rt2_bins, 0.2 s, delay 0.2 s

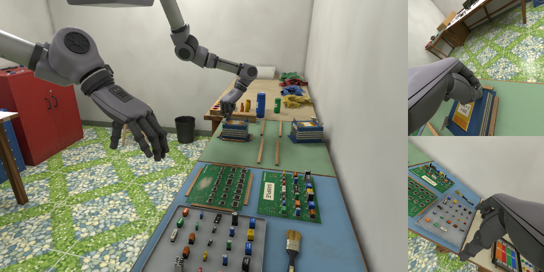R 219 -351 1069, 0 -1 -100, 100 0 0, 96, tips 15 -12 123, 26 105 124, 5 106 125, -16 106 122, -40 102 103. L 266 441 875, 1 -1 -100, 76 65 0, 0, tips 15 -39 124, 21 -56 126, 5 -51 123, -11 -41 61, -27 -38 55. Base. Camera 497 -810 1316, -25 88 -40, 96 27 -2

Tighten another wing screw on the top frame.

0 128 128 128 128 128 128 0 128 128 128 128 128 128 128 128 128 128 128 128 128 128 128 128 128 128 128 128 127 255 128 125 127 128 129 128 128 128 128 128 127 128 128 127 127 128 128 128
